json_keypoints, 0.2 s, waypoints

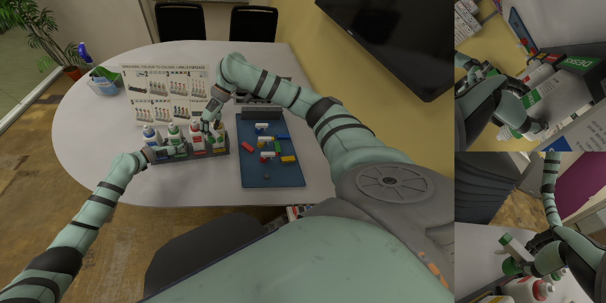R 446 -137 236, -1 0 -100, -32 95 0, 14, tips 13 28 104, 20 54 105, 6 54 105. L 547 -3 127, 83 -50 -24, 52 85 0, 50, tips 13 -8 104, 17 -71 105, 3 -71 105. Base. Head -24 53. Camera 103 -31 650, 49 -24 -84, -40 -92 3
{"right": {"points": [447.1, -136.2, 356.4, 451.6, -152.7, 236.4, 440.6, -120.7, 236.4], "thumb": [13.2, 27.6, 103.8], "index": [19.6, 54.1, 105.1], "middle": [5.5, 53.8, 104.7]}, "left": {"points": [447.9, 57.5, 155.6, 565.6, 26.8, 126.9, 529.2, -33.0, 126.9], "thumb": [12.5, -8.4, 104.5], "index": [17.3, -71.0, 105.2], "middle": [3.4, -71.0, 104.8]}, "base": [0.0, 0.0, 0.000], "head": [-0.414, 0.918]}

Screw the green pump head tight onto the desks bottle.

{"right": {"points": [480.8, -97.8, 385.9, 482.5, -107.7, 265.9, 479.6, -87.6, 265.9], "thumb": [14.0, 36.8, 101.3], "index": [19.0, 49.8, 103.8], "middle": [5.3, 49.7, 103.3]}, "left": {"points": [447.8, 57.7, 154.5, 561.5, 20.7, 125.5, 532.7, -26.5, 125.4], "thumb": [16.9, -45.3, 93.7], "index": [16.9, -46.8, 100.5], "middle": [3.4, -57.8, 102.1]}, "base": [0.1, -0.1, 0.000]}
